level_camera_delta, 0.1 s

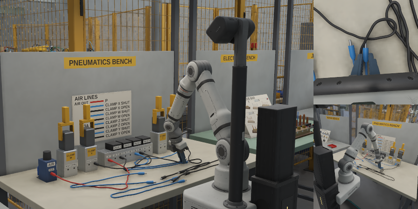R 145 614 2087, 30 94 19, 51 2 -86, 13. Base. Camera 633, 0 15 99, 100 0 0

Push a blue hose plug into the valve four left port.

R484501487498500499487 B500500500
